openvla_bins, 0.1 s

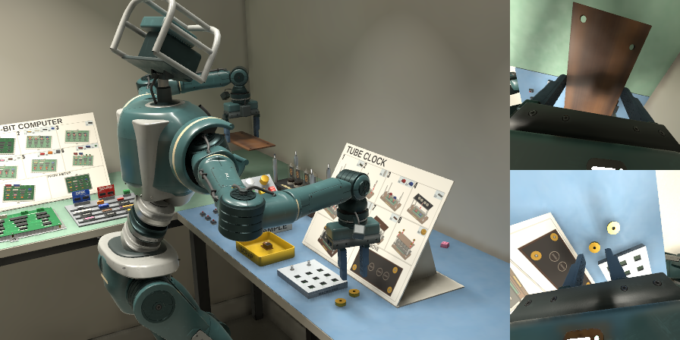R 223 232 1477, 6 96 28, -97 12 -22, 37. L -44 -116 2249, 4 96 29, 89 -17 43, 99. Base. Camera 1512, -5 -96 -28

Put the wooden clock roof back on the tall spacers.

128 128 128 128 128 128 86 143 131 113 128 127 128 204 128 128 128
